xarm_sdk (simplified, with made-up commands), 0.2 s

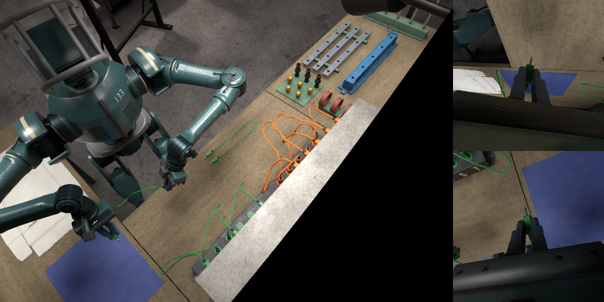R 413 -220 248, 28 1 -96, 0 -100 0, 11. L 363 9 178, -8 -46 -88, 98 -18 0, 11. Base. Camera 878 -32 1134, -43 26 -86, 65 76 -9
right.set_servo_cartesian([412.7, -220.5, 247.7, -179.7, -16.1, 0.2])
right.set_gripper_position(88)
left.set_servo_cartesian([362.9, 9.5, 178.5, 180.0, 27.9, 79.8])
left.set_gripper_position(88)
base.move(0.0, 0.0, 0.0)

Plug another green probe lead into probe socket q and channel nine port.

right.set_servo_cartesian([412.7, -220.5, 247.8, -179.7, -16.1, 0.2])
right.set_gripper_position(3)
left.set_gripper_position(3)
base.move(0.1, 0.0, 0.0)
